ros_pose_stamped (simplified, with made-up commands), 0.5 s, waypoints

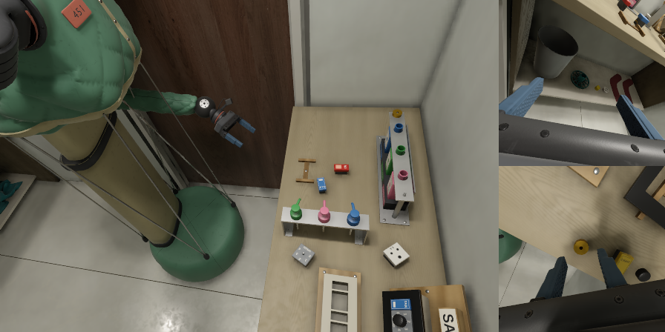R 540 -678 865, 0 0 -100, 62 -78 -1, 46. L 397 129 756, 79 -43 -44, -31 -89 33, 110. Base. Camera 640 -683 1693, -19 57 -80, 98 8 -17
right_pose: {position: {x: 0.5404, y: -0.6779, z: 0.8654}, orientation: {x: -0.944, y: -0.331, z: 0.002, w: 0.003}}
right_gripper: {position: 0.0460}
left_pose: {position: {x: 0.3968, y: 0.1294, z: 0.7559}, orientation: {x: 0.847, y: -0.056, z: 0.478, w: 0.224}}
left_gripper: {position: 0.1100}
base: {forward: 0.0000, left: 0.0000, turn_left: 0.000}

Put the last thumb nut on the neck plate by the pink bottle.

right_pose: {position: {x: 0.5414, y: -0.6769, z: 0.8213}, orientation: {x: -0.944, y: -0.331, z: 0.001, w: 0.003}}
left_pose: {position: {x: 0.3971, y: 0.1294, z: 0.7558}, orientation: {x: 0.847, y: -0.056, z: 0.478, w: 0.223}}
base: {forward: 0.0000, left: 0.0002, turn_left: 0.000}
